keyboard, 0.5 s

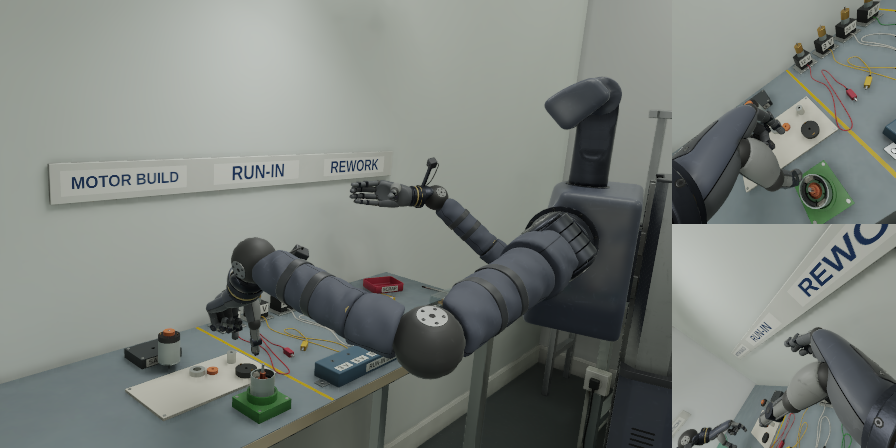R 113 230 1525, -56 1 -83, -83 -9 55, 96, tips 15 -12 123, 21 106 124, 4 106 125, -13 107 122, -28 104 102. L -144 440 979, 13 98 12, 63 1 -77, 38, tips 15 -11 124, 15 -85 125, 6 -44 74, -10 -40 66, -21 -39 59. Base. Camera 1374, 1 21 98, 100 -6 0

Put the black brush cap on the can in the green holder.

L> a37 f42 w34 i4 q9 l5 x8 thumb 0 -2 0 index 0 1 0 middle 1 -1 0 ring 1 0 0 little 0 0 1
